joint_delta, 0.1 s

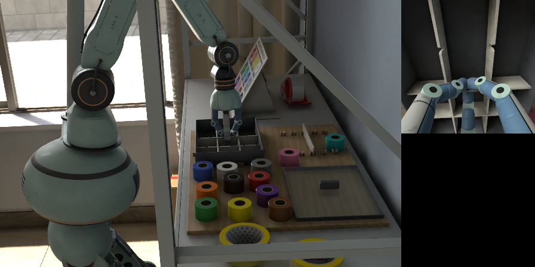R joints 3 12 130 -8 31 47, 346 -35 47, 0 -8 -100, 73 -68 5, 0, tips 0 -7 146, 6 2 146, -8 5 147. Torso joints 281. Base. Camera -1 -1599 736, 15 91 -39, 98 -19 -5

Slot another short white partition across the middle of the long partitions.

R500504501498494501510t500514492i481491487m522487484 B500500500
